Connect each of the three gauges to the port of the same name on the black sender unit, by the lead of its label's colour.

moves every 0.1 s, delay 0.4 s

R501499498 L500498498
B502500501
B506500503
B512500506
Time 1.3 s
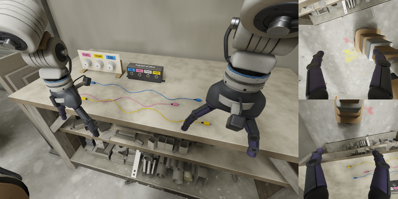C538 R539572305500600500412500547126t500426646i500574647e567498256 L443591332500600500588500453126t500575646i500426647e400498305 E528538

L502499500 B519501509
B525501512
B530501514
B534501517
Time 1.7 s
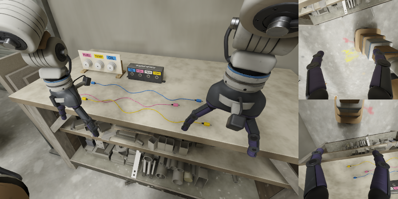C538 R540572306500600500412500547126t500426646i500574647e567498256 L443590332500600500588500453126t500575646i500426647e400498305 E528538

B539501519
B541501520
B543502520
B545502521
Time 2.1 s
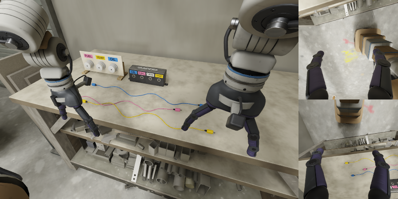C538 R540572306500600499412500547126t500426646i500574647e566499255 L443590333500600500588500453126t500575646i500426647e400498305 E528538

B545502522
B545502522
B544501521
B542501520
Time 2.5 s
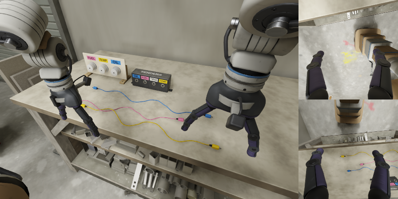C538 R539572306500600500412500547126t500426646i500574647e565498254 L443590332500600500588500453126t500575646i500426647e399498304 E528538

R501499498 B536501518
B534501516
B528501513
B523501511
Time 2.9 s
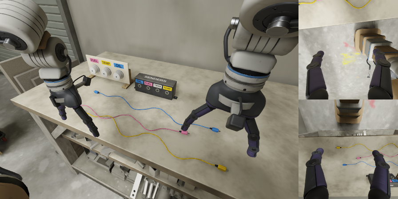C538 R539572305500600499412500547126t500426646i500574647e566498254 L443591332500600500588500453126t500575646i500426647e399498303 E528538

B518501509
B511500505
hold
hold
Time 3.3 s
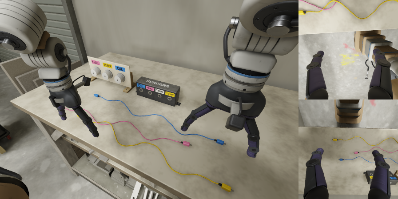C538 R539572305500600499412500547126t500426646i500574647e566498254 L443590332500600500588500453126t500575646i500426647e399498304 E528538

hold
L500499499
hold
hold
